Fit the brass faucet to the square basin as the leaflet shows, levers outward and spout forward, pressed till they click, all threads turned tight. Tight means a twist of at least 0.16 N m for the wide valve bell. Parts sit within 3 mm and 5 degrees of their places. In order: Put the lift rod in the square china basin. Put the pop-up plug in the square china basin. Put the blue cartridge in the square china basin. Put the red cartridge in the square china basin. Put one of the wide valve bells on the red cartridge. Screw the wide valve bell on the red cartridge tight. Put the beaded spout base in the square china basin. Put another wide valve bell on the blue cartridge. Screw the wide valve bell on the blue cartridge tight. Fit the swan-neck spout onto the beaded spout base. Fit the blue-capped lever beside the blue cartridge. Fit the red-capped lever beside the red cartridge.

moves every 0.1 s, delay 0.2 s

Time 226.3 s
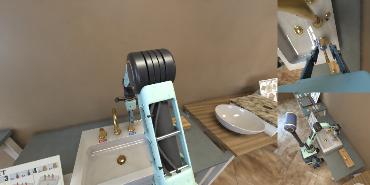C530 R489631379502600499475501597045e506519304

R511470503501511500500
R523469506501522500500
R536485510500532500500
R546503514500538499500
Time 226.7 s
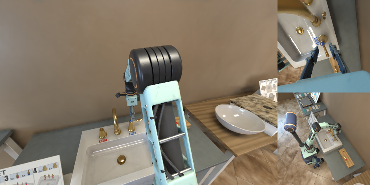C530 R492621380502600500487500599045e508517301

R547512514500540499500
R544512513501540500500
R542512512502541500500
R539511512501540499500
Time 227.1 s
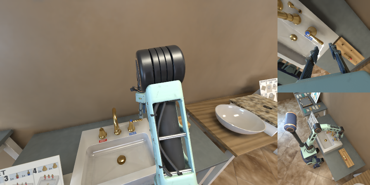C530 R511622385502600500544499590045e511517303

R538510511501540499500e498509515
R537510511501540500500
R536510510502540500500
R538511511502541499500
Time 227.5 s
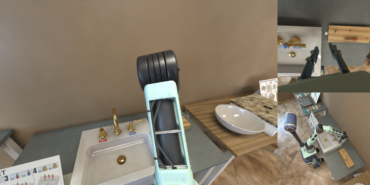C530 R529627390502600500588498548045e511521309

R537510511501541499500
R538511511501541500500
R538511511502540500500
R539510511502540500500
